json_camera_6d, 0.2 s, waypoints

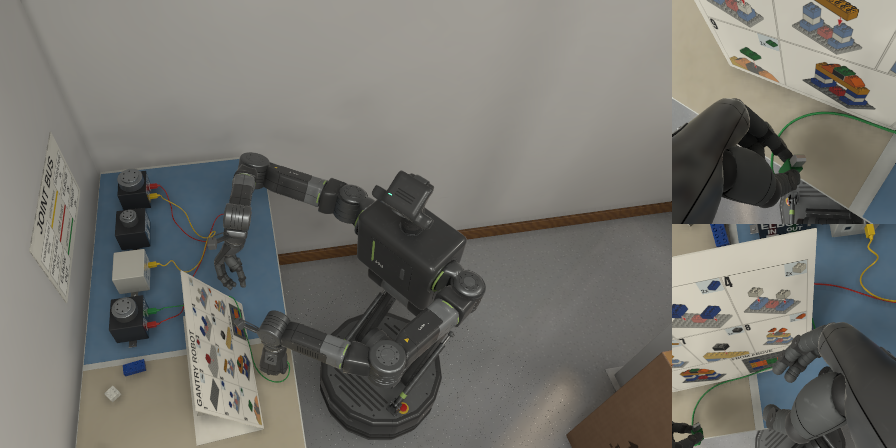R -289 173 1629, 35 89 29, -79 11 61, 31, tips 15 24 124, 24 70 125, 6 70 125, -10 40 66, -21 39 60. L -178 391 1655, 14 11 98, 27 -96 7, 1, tips 15 -36 124, 16 -59 125, 7 -45 63, -10 -42 56, -22 -42 51. Base. Camera 1652, 3 -61 -79
{"right": {"position": [-0.289, 0.173, 1.629], "rotation": [-0.507, 0.440, -0.741, -0.787, 0.114, 0.606], "gripper": 0.031, "thumb": [0.015, 0.024, 0.124], "index": [0.024, 0.070, 0.125], "middle": [0.006, 0.070, 0.125], "ring": [-0.010, 0.040, 0.066], "little": [-0.021, 0.039, 0.060]}, "left": {"position": [-0.178, 0.391, 1.655], "rotation": [-0.951, -0.260, 0.166, 0.275, -0.959, 0.072], "gripper": 0.001, "thumb": [0.015, -0.036, 0.124], "index": [0.016, -0.059, 0.125], "middle": [0.007, -0.045, 0.063], "ring": [-0.010, -0.042, 0.056], "little": [-0.022, -0.042, 0.051]}, "base": [0.000, 0.000, 0.000]}

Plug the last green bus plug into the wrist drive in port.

{"right": {"position": [-0.281, 0.187, 1.627], "rotation": [-0.507, 0.441, -0.741, -0.787, 0.114, 0.607], "gripper": 0.031, "thumb": [0.015, 0.024, 0.124], "index": [0.024, 0.070, 0.125], "middle": [0.006, 0.070, 0.125], "ring": [-0.011, 0.040, 0.066], "little": [-0.021, 0.040, 0.060]}, "left": {"position": [-0.184, 0.389, 1.652], "rotation": [-0.988, -0.131, 0.077, 0.132, -0.991, 0.009], "gripper": 0.000, "thumb": [0.017, -0.055, 0.117], "index": [0.019, -0.040, 0.118], "middle": [0.007, -0.044, 0.063], "ring": [-0.010, -0.042, 0.056], "little": [-0.022, -0.042, 0.051]}, "base": [0.000, 0.000, 0.000]}
